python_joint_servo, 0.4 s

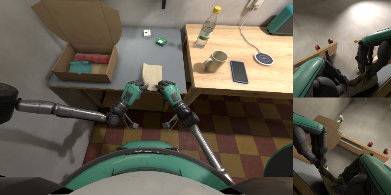R joints -16 12 -14 106 142 -20 -138, 443 -61 47, 72 42 -55, 47 28 84, 0, tips 15 38 125, 21 51 126, 4 51 126, -12 47 122, -28 49 110. L joints 66 41 -122 106 -75 -65 135, 436 11 55, 69 -48 -54, -44 32 -84, 0, tips 13 -45 123, 24 -54 127, 3 -45 125, -13 -47 122, -28 -49 109. Torso joints 232. Base. Head 0 55. Camera 129 0 543, 46 0 -89, 0 -100 0
right.servo_j([-0.287, 0.214, -0.247, 1.848, 2.477, -0.347, -2.406])
right.gripper.move(0.000)
right.move_thumb(0.015, 0.038, 0.125)
right.move_index(0.021, 0.051, 0.126)
right.move_middle(0.004, 0.051, 0.126)
right.move_ring(-0.012, 0.047, 0.122)
right.move_little(-0.028, 0.049, 0.110)
left.servo_j([1.158, 0.724, -2.137, 1.850, -1.311, -1.134, 2.348])
left.gripper.move(0.000)
left.move_thumb(0.013, -0.045, 0.123)
left.move_index(0.024, -0.054, 0.127)
left.move_middle(0.003, -0.045, 0.125)
left.move_ring(-0.013, -0.047, 0.122)
left.move_little(-0.028, -0.049, 0.109)
torso.move(0.232)
base.move(0.000, 0.000, 0.000)
head.move(0.001, 0.959)

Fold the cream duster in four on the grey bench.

right.servo_j([-0.230, 0.368, -0.334, 1.946, 2.392, -0.133, -2.201])
right.move_thumb(0.018, 0.070, 0.110)
right.move_index(0.019, 0.032, 0.117)
right.move_middle(0.005, 0.042, 0.121)
left.servo_j([1.230, 0.783, -2.121, 1.964, -1.179, -1.029, 2.260])
left.move_thumb(0.019, -0.071, 0.111)
left.move_index(0.019, -0.033, 0.118)
left.move_middle(0.005, -0.039, 0.121)
left.move_little(-0.028, -0.050, 0.109)
